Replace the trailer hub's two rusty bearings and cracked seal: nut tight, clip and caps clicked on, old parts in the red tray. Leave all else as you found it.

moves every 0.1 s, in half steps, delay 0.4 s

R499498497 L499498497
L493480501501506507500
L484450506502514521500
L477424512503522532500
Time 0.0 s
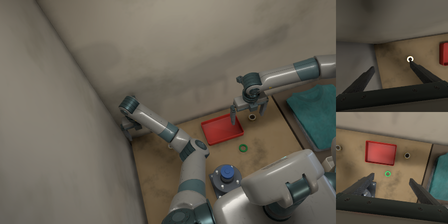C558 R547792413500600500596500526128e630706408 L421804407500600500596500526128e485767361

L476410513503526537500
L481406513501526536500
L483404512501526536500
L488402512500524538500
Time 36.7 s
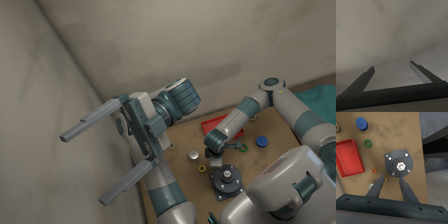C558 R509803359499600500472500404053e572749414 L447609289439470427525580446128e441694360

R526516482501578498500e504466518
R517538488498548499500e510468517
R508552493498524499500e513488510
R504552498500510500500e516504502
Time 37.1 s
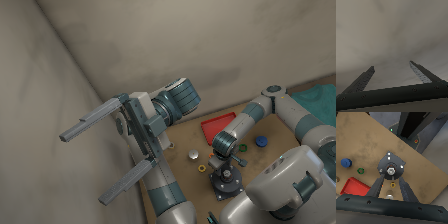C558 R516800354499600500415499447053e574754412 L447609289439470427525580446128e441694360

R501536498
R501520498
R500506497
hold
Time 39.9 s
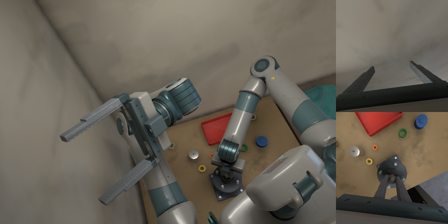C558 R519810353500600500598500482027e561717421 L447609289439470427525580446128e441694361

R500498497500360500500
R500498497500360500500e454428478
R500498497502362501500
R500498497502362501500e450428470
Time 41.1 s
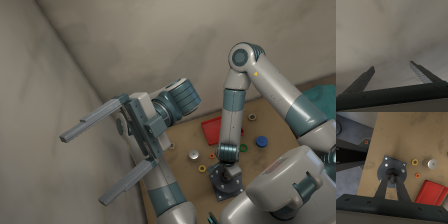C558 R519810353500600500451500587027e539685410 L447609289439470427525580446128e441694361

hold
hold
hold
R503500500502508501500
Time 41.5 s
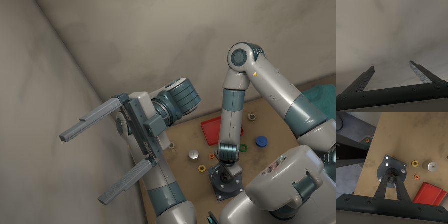C558 R518810353500600500449500586032e539684410 L447609289439470427525580446128e441694361

R503500500502546501500e527536520
R504500498500588500500
R504500498500620500500
R503498500500630500500e555570534
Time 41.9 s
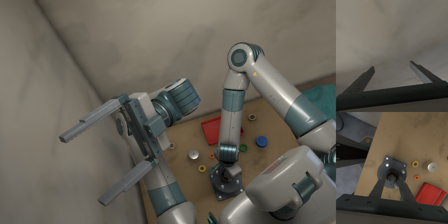C558 R518810353500600500450500587044e539684410 L447609289439470427525580446128e441694360

R501498498500632500500
R501498498500634500500e548564523
R501500498502634501500
R501500498502634501500e541560516
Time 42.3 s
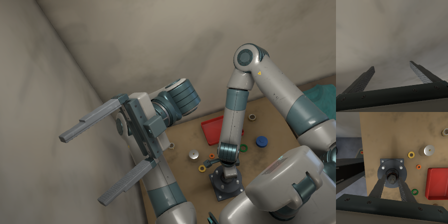C558 R518810353500600500508500600044e547695416 L447609289439470427525580446128e441694360

R501500498502634501500
R501500498499634502500
R501500498499634502500e544564508
R501500498502634501500
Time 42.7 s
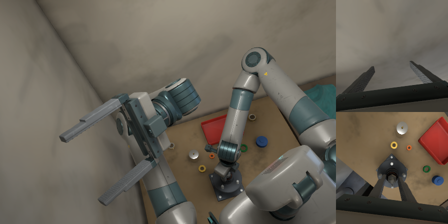C558 R519810353500600500577499563044e554707419 L447609289439470427525580446128e441694361

R501498498502634501500
R500498497500634500500e534562498
R500498497500634500500
R501500498500634500500e529554494
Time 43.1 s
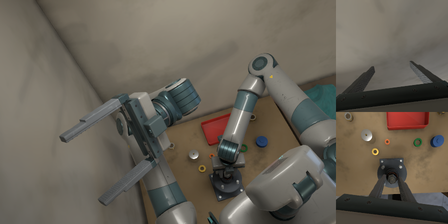C558 R519810353500600500599500488044e561718421 L447609289439470427525580446128e441694360

R501500498502634501500
R501500498502634501500
R501498498502634501500
R501498498500634500500e528558486
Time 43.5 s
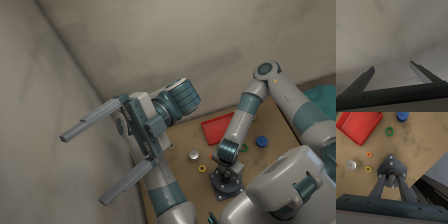C558 R518810353500600500560500420044e566729420 L447609289439470427525580446128e441694361

R501500498500634500500
R501500498502634501500
R501500498502634501500e523558480
R500498497502632501500
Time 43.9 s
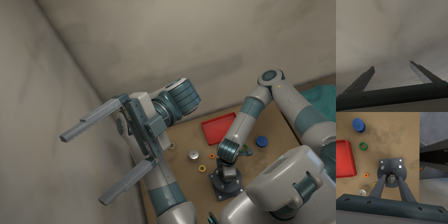C558 R519810353500600500484500401044e571739418 L447609289439470427525580446128e441694360

R500498497500632500500
R500500497500626500500
R501500498500590500500e513536480
hold
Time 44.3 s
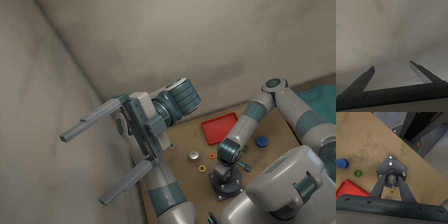C558 R519810353500600500417500444044e575750415 L447609289439470427525580446128e441694360

hold
hold
hold
R501498498500500500460
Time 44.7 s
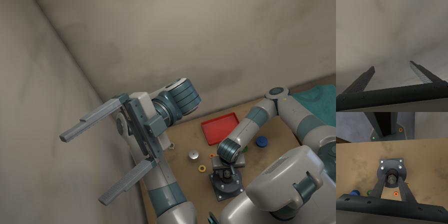C558 R519810353500600500400500498044e578757411 L447609289439470427525580446128e441694361

R501498498500500500460
R501498498500500500460
R500498497500500500490
R500498497500494500490
R500498497500456500490
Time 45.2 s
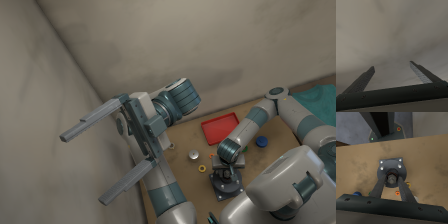C558 R519810353500600500400500499029e578757411 L447609289439470427525580446128e441694360

R500498497500412500500
R500498497500380500500e482442527
R500498497500370500500
R500498497500366500500
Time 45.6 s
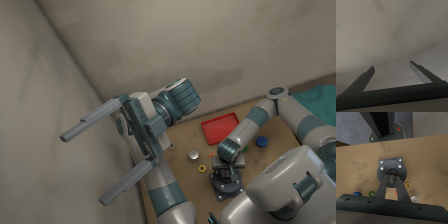C558 R519810353500600500400500497027e577756411 L447609289439470427525580446128e441694360

R500498497500366500500e478436523
R500498497500366500500
R500498497500366500500
R500498497500366500500e478438516
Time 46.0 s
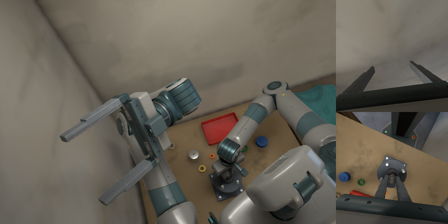C558 R519810353500600500424500434027e574747416 L447609289439470427525580446128e441694361

R500498497500366500500
R500498497500366500500e473434512
R500498497500366500500
R500498497500366500500
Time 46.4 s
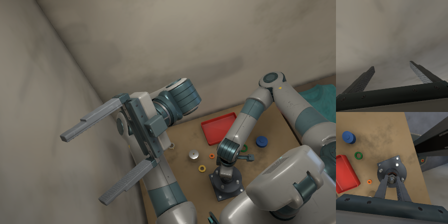C558 R519810353500600500495500400027e570736419 L447609289439470427525580446128e441694361

R500498497500366500500e472438504
R500498497500366500500
R500498497500366500500e469432502
R500498497500366500500
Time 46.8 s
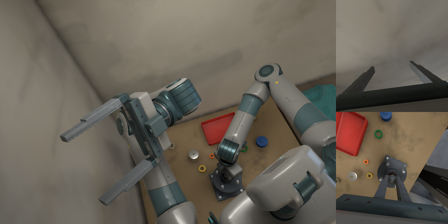C558 R519810353500600500569500427027e565725421 L447609289439470427525580446128e441694361

R500498497500366500500
R500498497500366500500e466436492
R500498497500366500500
R500498497500366500500e458430483
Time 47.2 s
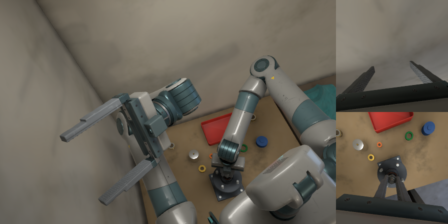C558 R519810353500600500600500499027e559714421 L447609289439470427525580446128e441694361

R500498497500366500500
R500498497500366500500
R500498497500366500500e456432475
R500498497500366500500
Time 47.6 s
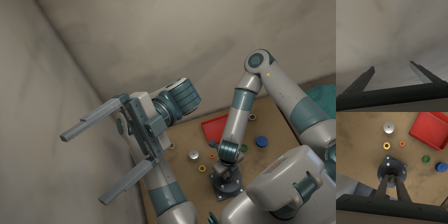C558 R519810353500600500570500572027e553703419 L447609289439470427525580446128e441694361

R500498497500374500500
R500498497500410500500
hold
hold
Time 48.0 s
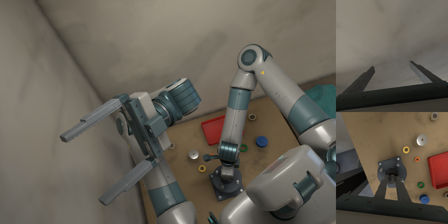C558 R519810353500600500497500600027e545692415 L447609289439470427525580446128e441694361

hold
hold
R500498497500500500517
hold
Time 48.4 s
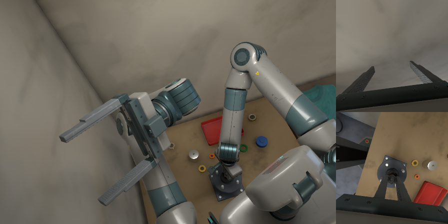C558 R519810353500600500450500586027e541686412 L447609289439470427525580446128e441694361

hold
hold
R501500498502508501500
R501500498502546501500e535544526
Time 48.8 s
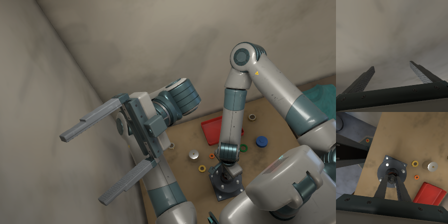C558 R518810353500600500449500586044e541686412 L447609289439470427525580446128e441694361

R502500497500588500500
R504500498500618500500
R504500501500630500500
R503500500500634500500
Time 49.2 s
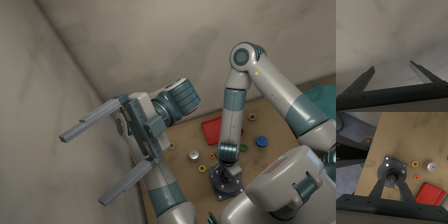C558 R518810353500600500452500588044e542688413 L447609289439470427525580446128e441694360

R501498498500634500500
R500498497500634500500e544564515
R501498498502634501500
R501500498502634501500e537562508
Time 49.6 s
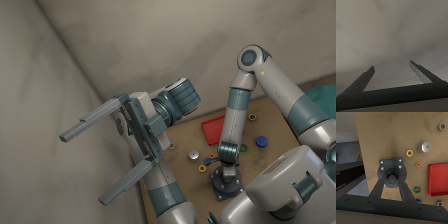C558 R519810353500600500518500598044e552702418 L447609289439470427525580446128e441694361

R501500498502634501500
R501500498499634502500e536556502
R501500498499634502500
R501500498500634500500
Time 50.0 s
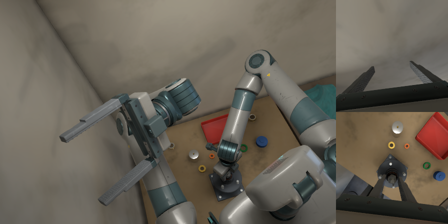C558 R518810353500600500584500555044e559713420 L447609289439470427525580446128e441694361

R501500496500634500500
R500498497502634501500
R500498497502632501500e528556493
R501498498502630501500
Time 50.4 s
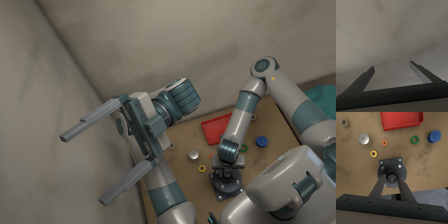C558 R518810353500600500597500478044e565724421 L447609289439470427525580446128e441694361

R501500498500626500500e520536493
R502500497500626500500
R501498498502628501500e518540489
R501500498502632501500
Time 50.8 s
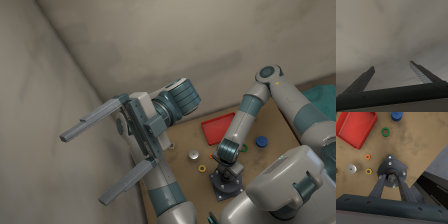C558 R518810353500600500552500414044e569734419 L447609289439470427525580446128e441694361

R500498497502634501500
R501500498500634500500e523558480
R501500498500634500500
R501500498500634500500
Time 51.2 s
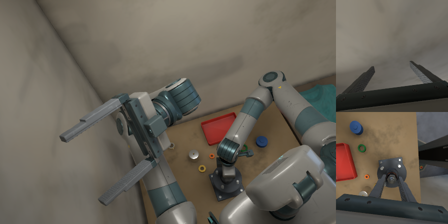C558 R519810353500600500478500402044e572742417 L447609289439470427525580446128e441694361

R500498497502630501500e518556473
R500498497502598501500
hold
R501500498500520500500
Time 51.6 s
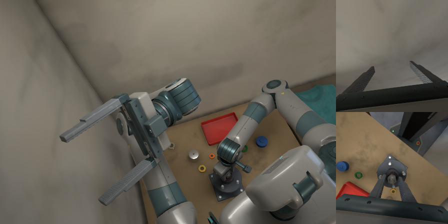C558 R519810353500600500414500448044e576753413 L447609289439470427525580446128e441694360

hold
hold
R500498497500498500460
R500498497500498500460
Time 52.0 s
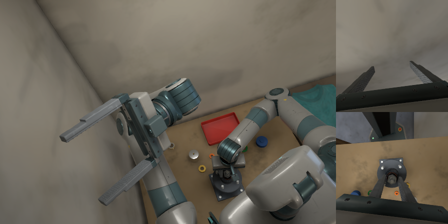C558 R519810353500600500400500499044e578758410 L447609289439470427525580446128e441694360

R500498497500500500464
hold
R500498497500498500500
R500498497500464500500
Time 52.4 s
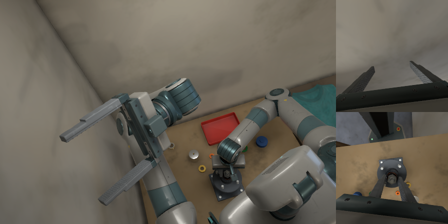C558 R519810353500600500400500500027e578758410 L447609289439470427525580446128e441694360

R500498497500420500500
R500498497500384500500e484442528
R500498497501370498500
R500498497500366500500
R500498497500366500500e479436524
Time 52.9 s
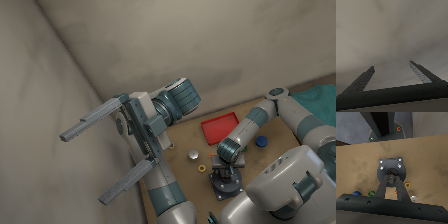C558 R519810353500600500401500489027e577756411 L447609289439470427525580446128e441694361

R501498498500366500500
R501498498500366500500
R501498498500366500500e478438516
R501498498500366500500
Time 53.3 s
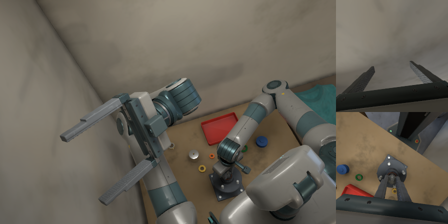C558 R518810353500600500436500423027e574745416 L447609289439470427525580446128e441694361

R500498497500366500500
R500498497500366500500e472434511
R500498497500366500500
R500498497500366500500
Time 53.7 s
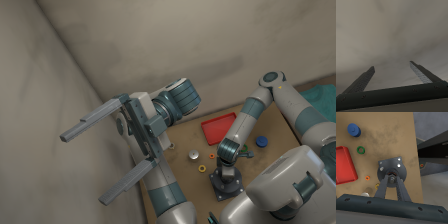C558 R518810353500600500511500401027e570735419 L447609289439470427525580446128e441694360

R500498497500366500500e472438504
R500498497500366500500
R500498497500366500500
R500498497500366500500e466438495
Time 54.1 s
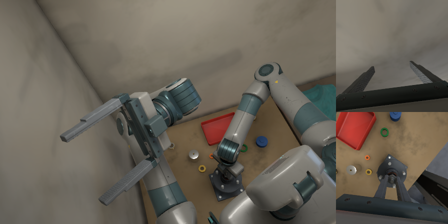C558 R519810353500600500579500439027e565724421 L447609289439470427525580446128e441694361

R500498497500366500500
R500498497500366500500e465430494
R500498497500366500500
R500498497500366500500e461430486
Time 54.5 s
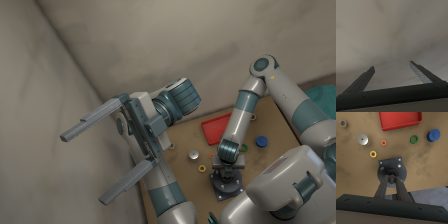C558 R519810353500600500599500515027e559714421 L447609289439470427525580446128e441694361

R500498497500366500500
R500498497500366500500
R500498497500366500500e455430474
R500498497500368500500
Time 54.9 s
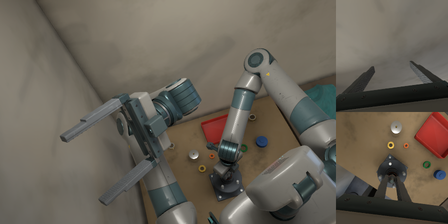C558 R519810353500600500557500582027e553702419 L447609289439470427525580446128e441694360

R500498497500402500500
R500498497500446500500
hold
hold
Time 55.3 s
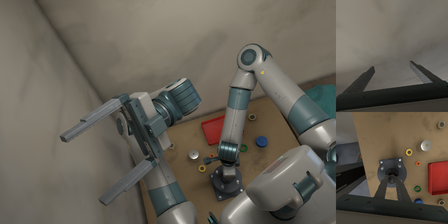C558 R519810353500600500481500598027e544691414 L447609289439470427525580446128e441694361

hold
R500498497502500501517
hold
hold
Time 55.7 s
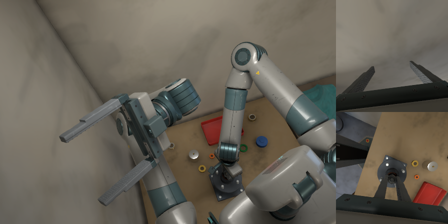C558 R519810353500600500449500586027e542687412 L447609289439470427525580446128e441694360

hold
R501500498500504500500
R501500498500536500500e533542522
R501498498500580500500
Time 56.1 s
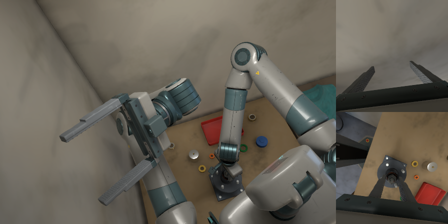C558 R518809353500600500449499586044e542688412 L447609289439470427525580446128e441694360

R503498500500616500500
R503498500500630500500
R504500498500632500500
R502500497500634500500
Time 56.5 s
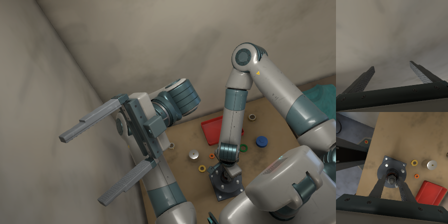C558 R518809352500600500466500594044e546693415 L446609289439470427525580446128e441694360

R501500498502634501500
R501500498502634501500e540560513
R501500498500634503500
R501498498499634502500
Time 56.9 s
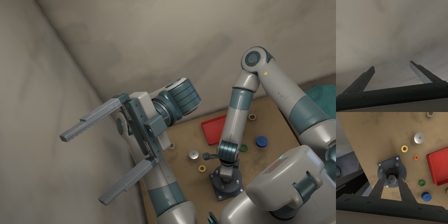C558 R519809353501600500543500590044e554705419 L447609289439470427525580446128e441694361

R500498497500634500500
R501498498500634500500e531556498
R500500497502634501500
R501500498502634501500
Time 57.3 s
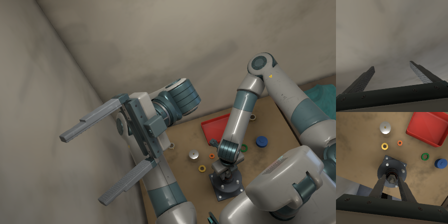C558 R519809353500600500595500531044e561717421 L447609289439470427525580446128e441694361

R501500498502634501500
R501500498500634500500e529556492
R501500498500630500500e523544492
R501500498500626500500e518534493
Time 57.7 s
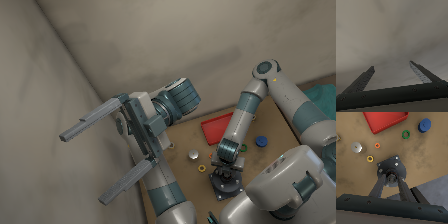C558 R518809353500600500588500453044e566727420 L447609289439470427525580446128e441694361

R500498497502626501500
R500498497502628501500
R501498498502632501500e523554482
R501500498500632500500
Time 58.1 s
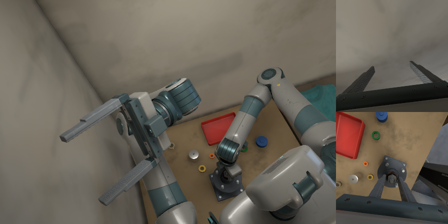C558 R519810353500600500529500404044e570736419 L447609289439470427525580446128e441694361

R501500498500634500500
R501500498500634500500e521558476
R501498498502634501500
R500498497502634501500
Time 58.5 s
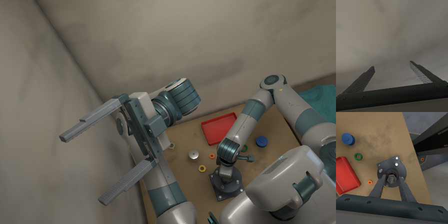C558 R518809353500600500453500412044e574745416 L447609289439470427525580446128e441694360

R500498497502606501500
R501500498501562498500
R501498498501524498500
hold
